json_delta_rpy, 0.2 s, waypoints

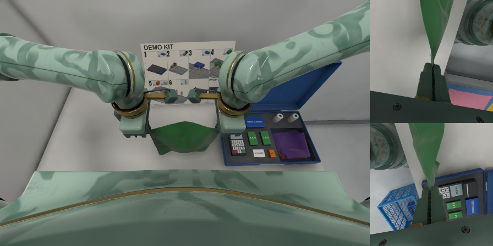R 276 -102 282, 1 1 -100, 100 2 1, 2. L 272 112 285, 0 0 -100, -100 -1 0, 1. Base. Head 0 63. Camera 96 0 672, 45 0 -89, 0 -100 0

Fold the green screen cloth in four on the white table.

{"right": {"position": {"x": -1.1, "y": -0.6, "z": -0.5}, "rotation": {"roll": 0.0, "pitch": 0.1, "yaw": -0.1}, "grip": 0.00}, "left": {"position": {"x": -0.2, "y": 0.6, "z": 0.0}, "grip": 0.00}, "base": {"forward": -0.2, "left": 0.1, "turn_left": 0.1}, "head": {"pan": -0.4, "tilt": -0.4}}
